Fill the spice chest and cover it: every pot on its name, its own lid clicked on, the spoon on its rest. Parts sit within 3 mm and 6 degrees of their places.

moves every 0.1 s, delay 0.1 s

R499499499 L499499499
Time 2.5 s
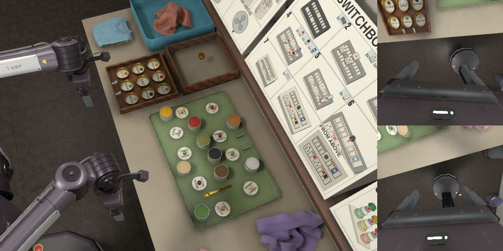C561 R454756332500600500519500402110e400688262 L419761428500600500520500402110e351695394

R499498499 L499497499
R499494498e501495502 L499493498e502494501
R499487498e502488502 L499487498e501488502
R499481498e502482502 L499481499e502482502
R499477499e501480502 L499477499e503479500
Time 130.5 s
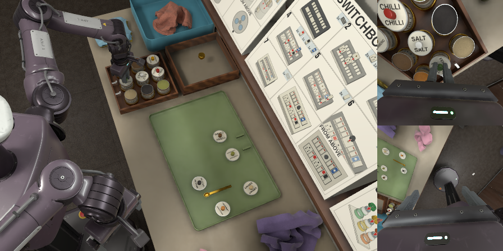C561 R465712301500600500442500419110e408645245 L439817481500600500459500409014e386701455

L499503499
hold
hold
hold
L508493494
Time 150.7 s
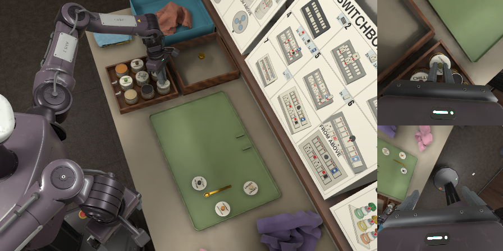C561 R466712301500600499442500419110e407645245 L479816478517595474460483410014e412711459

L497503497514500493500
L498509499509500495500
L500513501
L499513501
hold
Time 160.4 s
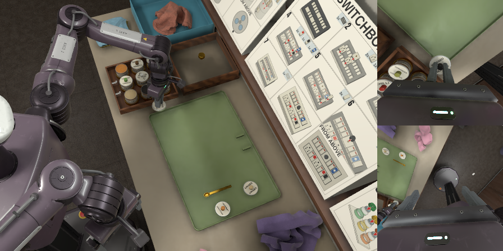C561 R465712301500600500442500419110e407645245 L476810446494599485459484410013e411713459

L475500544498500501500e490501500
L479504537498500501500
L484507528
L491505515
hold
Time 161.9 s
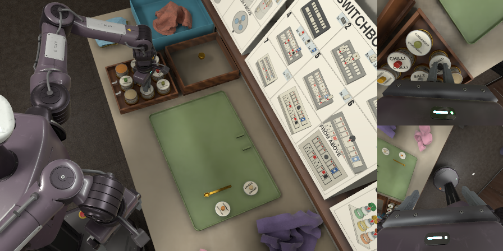C561 R465712300500600500442500419110e407645245 L462817470499600497459497409013e400710459

L499513501
hold
L499512500500500501500
hold
hold
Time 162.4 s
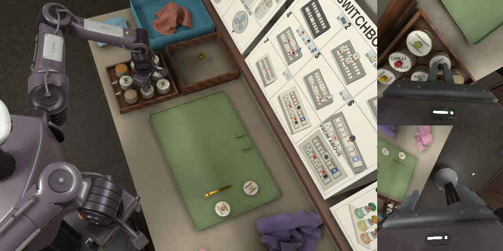C561 R465712300500600500442500419110e408645246 L462818470501600500459501409014e400710459

L498503500
L498495500
L499494500
hold
hold
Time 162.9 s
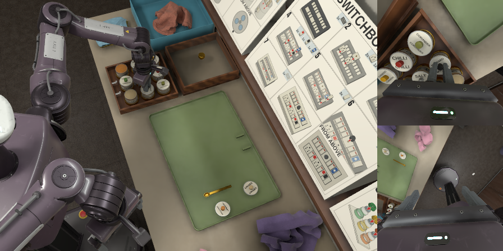C561 R466712301500600499442499419110e408645246 L462818471500600500459500409014e399710459

hold
L499498499
hold
L499500500500500500517
L499502499
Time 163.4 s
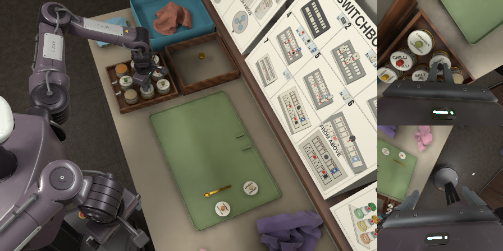C561 R465712300500600500442500419110e407645245 L462817471500600500459500409014e399710459

L499503499
L499502499
hold
hold
hold
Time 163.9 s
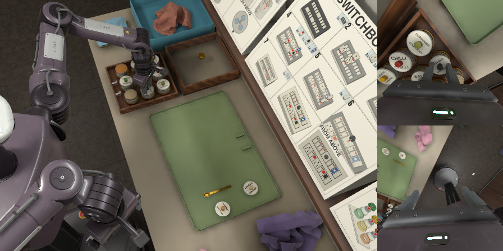C561 R465712300500600500442500419110e407645245 L462818471500600500459500409031e399710459

hold
L501485497499500499500e495504499
L505472493
L516473481499500498500
L528482469499500497500
L536490463499500496500
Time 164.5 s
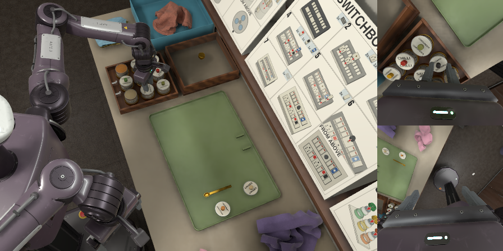C561 R465712301500600499442500419110e407645245 L465810467502600499459499409031e397711458

L536496461498500497500
L536499461498500497500
L536499462498500496500
L536499461498500496500
L535499461499500496500
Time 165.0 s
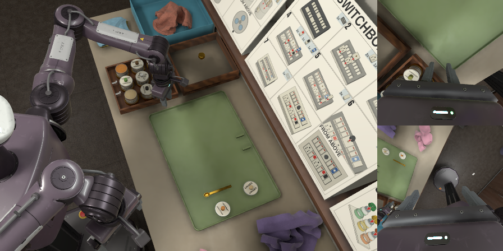C561 R466712301500600499442500419110e407645245 L486807446508600496459499409031e411713459

L535499461499500496500
L536499461498500496500
L537499462498500496500
L536499461498500496500e538503489
L535499461499500496500e538500486
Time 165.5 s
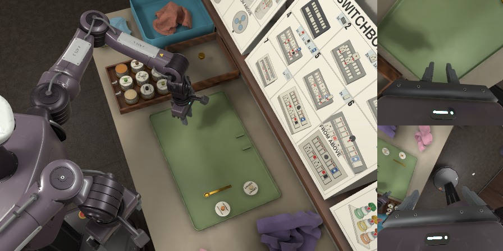C561 R465712300500600500442500419110e407645245 L505807427515599493459500409031e430717456

L536498462499500496500e537504483
L536498461498500496500e536507481
L535499461498500496500e535505479
L536498462499500496500e535503476
L536498462499500496500
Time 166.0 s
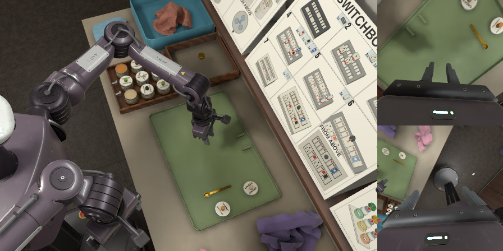C561 R465712300500600500442500419110e407645245 L525807406521597490459499409031e450718447

L536499461498500496500
L536500461498500496500
L535503461499500496500
L535505462499500496500
L535509463498500495500
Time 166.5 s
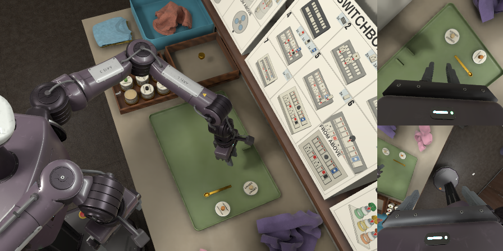C561 R465712301500600499442500419110e407645245 L546808385528595487459499409031e468722431

L532514465498500495500
L524519472
L516520481500500498500
L508513492
Le503499492
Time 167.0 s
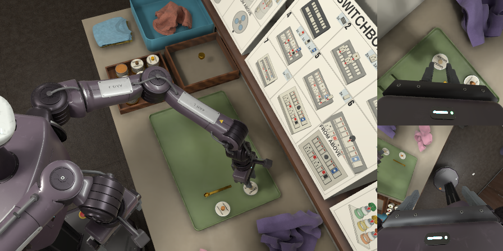C561 R466712300500600500442500419110e407645245 L564817366533593485459500409031e478728411

L498499500
hold
L498501500
L499511500
L499521499
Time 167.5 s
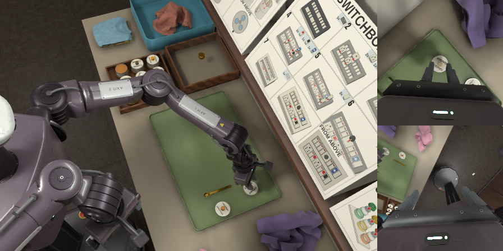C561 R465712300500600500442500419110e407645245 L564818366534593485459500409031e478728410

L499521499
L499515499
L498507500
hold
hold
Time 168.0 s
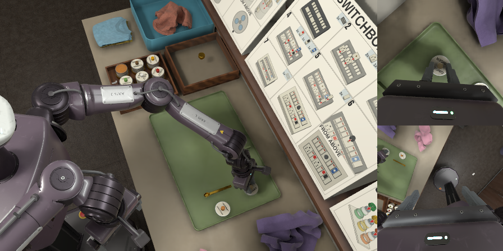C561 R466712300500600500442500419110e407645245 L565828366534593485459500409031e478733406

hold
hold
L498499500
hold
hold
hold
L498499500500500500470
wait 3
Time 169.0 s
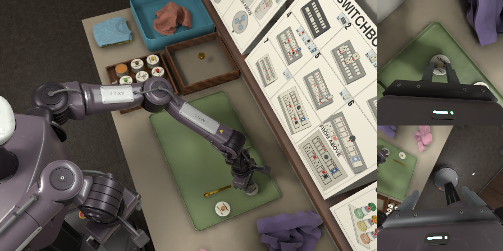C561 R465712300500600500442500419110e407645245 L564828366534593485459500409031e478733407

hold
hold
hold
hold
L495493503
L488484509
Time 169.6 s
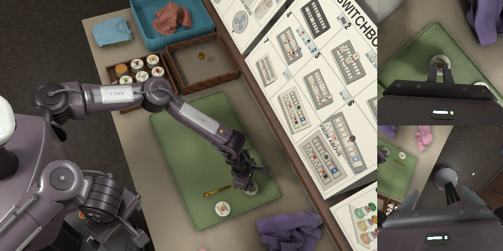C561 R465712300500600500442500419110e407645245 L564828366534593485459500409013e478733407

L477479519499500500500
L466481527498500500500
L460485533497500501500
L458488534e470489544
L458490534498501502500e467488540
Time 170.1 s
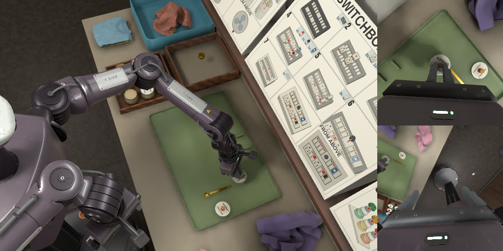C561 R465712300500600500442500419110e407645245 L551819378534592483459498409013e468728428

L458492533498500502500e466490535
L458493533498500502500
L458493534498500501500
L457493534498500501500
L457493534498500501500
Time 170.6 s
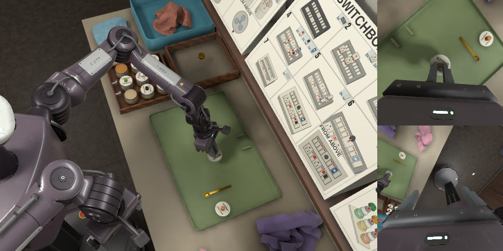C561 R465712300500600500442500419110e407645245 L530815395532593480459494409013e447722449

L458493534498501501500
L459493533498501501500
L459494533498500501500
L458494534498500502500
L457494534498500502500
